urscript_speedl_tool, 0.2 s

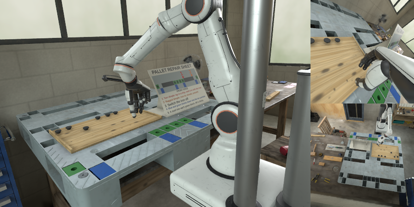R -122 345 1049, 1 100 0, 28 0 96, 44, tips 21 34 177, 34 99 178, 9 99 178, -14 57 94, -30 56 85. Base. Camera 1396, -2 28 96, 100 6 0

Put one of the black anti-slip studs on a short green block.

speedl(in_tool([0.227, 0.021, 0.001, 0.02, -0.04, -0.21]), a=5)
rq_move(171)
set_thumb([0.000, 0.000, 0.000])
set_index([0.000, 0.000, 0.000])
set_middle([0.000, 0.000, 0.000])
set_ring([0.000, 0.000, 0.000])
set_little([0.000, 0.000, 0.000])
set_base([0.000, 0.000, 0.00])
